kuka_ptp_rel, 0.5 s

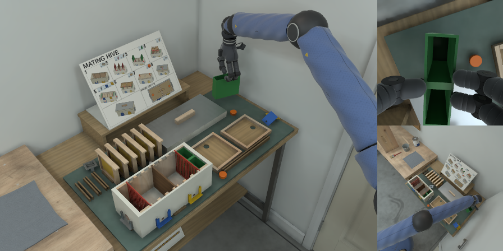R joints 16 118 -103 54 -10 62 -8, -59 -1231 180, 0 0 -100, 12 99 0, 30, tips 0 -28 159, 15 24 160, -15 24 160. Torso joints 624. Base. Camera 818 -18 1189, -36 -65 -66, -87 49 -1

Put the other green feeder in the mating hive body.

PTP_REL {A1 -5.79, A2 6.42, A3 11.48, A4 12.31, A5 -6.54, A6 -5.50, A7 8.34}
GRIP(15.4)
